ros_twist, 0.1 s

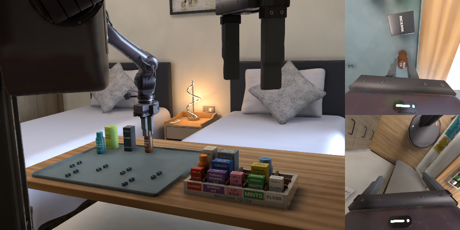R 290 -383 404, 0 0 -100, 0 100 0, 110. L 303 688 89, 1 0 -100, 71 71 1, 25. Base. Camera 105 -828 448, 19 96 -19, 98 -20 -4

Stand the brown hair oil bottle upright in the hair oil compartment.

right_twist: {linear: {x: 0.000, y: 0.000, z: 0.000}, angular: {x: 0.00, y: 0.00, z: 0.00}}
right_gripper: {position: 0.110}
left_twist: {linear: {x: -0.002, y: 0.004, z: 0.034}, angular: {x: 0.00, y: 0.00, z: 0.00}}
left_gripper: {position: 0.022}
cmd_vel: {linear: {x: 0.000, y: 0.000}, angular: {z: 0.00}}
